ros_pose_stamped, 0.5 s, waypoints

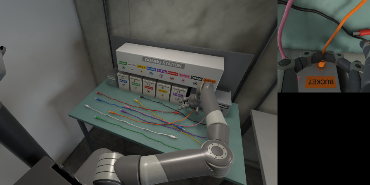R 744 -182 877, 35 12 -93, -20 98 5, 0, tips 0 -13 159, 30 95 176, 0 7 161, -30 94 177. Base. Camera -73 -213 1648, 65 40 -65, 50 -86 -2
pose: {position: {x: 0.7436, y: -0.1816, z: 0.8774}, orientation: {x: -0.092, y: 0.978, z: 0.044, w: 0.184}}
gripper: {position: 0.0000}
thumb: {thumb_x: 0.0000, thumb_y: -0.0133, thumb_z: 0.1586}
index: {index_x: 0.0303, index_y: 0.0949, index_z: 0.1761}
middle: {middle_x: 0.0000, middle_y: 0.0072, middle_z: 0.1612}
ring: {ring_x: -0.0303, ring_y: 0.0941, ring_z: 0.1767}
base: {forward: 0.0000, left: 0.0000, turn_left: 0.000}

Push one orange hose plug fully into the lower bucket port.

pose: {position: {x: 0.7558, y: -0.1775, z: 0.8761}, orientation: {x: -0.093, y: 0.977, z: 0.047, w: 0.187}}
thumb: {thumb_x: 0.0000, thumb_y: 0.0074, thumb_z: 0.1437}
index: {index_x: 0.0303, index_y: 0.0948, index_z: 0.1762}
middle: {middle_x: 0.0000, middle_y: -0.0257, middle_z: 0.1343}
ring: {ring_x: -0.0303, ring_y: 0.0940, ring_z: 0.1771}
